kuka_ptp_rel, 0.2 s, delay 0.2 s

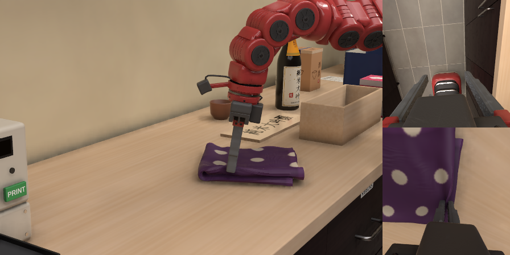R joints -1 14 27 11 33 -31 -150, 539 -515 35, 6 -12 -99, 91 41 0, 6. L joints 10 34 -22 -3 8 -29 33, 659 -49 202, 0 0 -100, 0 -100 0, 80. Torso joints 805. Camera 1584 57 407, -82 -52 -24, -54 84 1

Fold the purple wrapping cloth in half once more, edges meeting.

R: PTP_REL {A1 0.75, A2 1.53, A3 -1.12, A4 -1.58, A5 -4.33, A6 0.91, A7 -3.30}
R: GRIP(5.3)
L: PTP_REL {A1 -0.13, A2 -0.03, A3 0.10, A4 0.03, A5 -0.09, A6 -0.02, A7 -0.04}
